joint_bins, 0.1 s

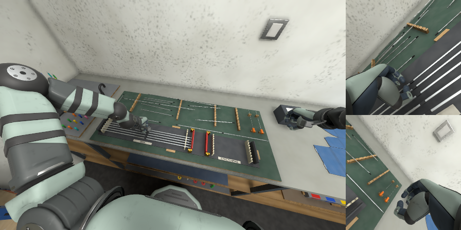R joints 171 55 5 109 38 -9 -50, 489 -399 219, 1 1 -100, 100 0 1, 3, tips 15 28 90, 15 51 92, 5 37 62, -9 34 56. L joints 131 41 20 128 29 24 -15, 437 242 44, -12 -10 -99, -99 -11 13, 2, tips 14 -29 91, 15 -51 92, 6 -37 62, -8 -34 55. Torso joints 661. Base. Head 12 52. Camera 127 15 627, 60 13 -79, 21 -98 0

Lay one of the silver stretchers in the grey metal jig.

126 127 129 128 127 129 129 9 128 128 128 128 128 128 128 128 128 128 128 128 130 128 128 129 129 127 128 8 128 128 128 128 128 128 128 128 128 128 128 128 128 128 128 128 128 128
